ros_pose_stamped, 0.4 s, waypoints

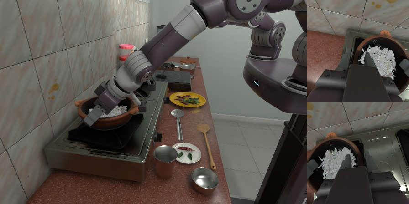R 671 111 222, 67 0 -74, 0 -100 0, 44. L 674 287 217, 67 -1 -74, 0 -100 1, 44. Base. Camera 415 739 511, 14 -88 -44, -99 -17 2
right_pose: {position: {x: 0.6709, y: 0.1110, z: 0.2219}, orientation: {x: 0.933, y: -0.002, z: 0.359, w: 0.002}}
right_gripper: {position: 0.0442}
left_pose: {position: {x: 0.6738, y: 0.2868, z: 0.2174}, orientation: {x: 0.933, y: 0.000, z: 0.359, w: 0.006}}
left_gripper: {position: 0.0442}
base: {forward: 0.0000, left: 0.0000, turn_left: 0.000}

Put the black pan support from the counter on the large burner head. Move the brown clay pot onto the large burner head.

right_pose: {position: {x: 0.6704, y: 0.1118, z: 0.2075}, orientation: {x: 0.934, y: -0.003, z: 0.358, w: 0.003}}
right_gripper: {position: 0.0042}
left_pose: {position: {x: 0.6740, y: 0.2852, z: 0.2040}, orientation: {x: 0.933, y: 0.000, z: 0.360, w: 0.006}}
left_gripper: {position: 0.0042}
base: {forward: 0.0000, left: -0.0006, turn_left: 0.000}
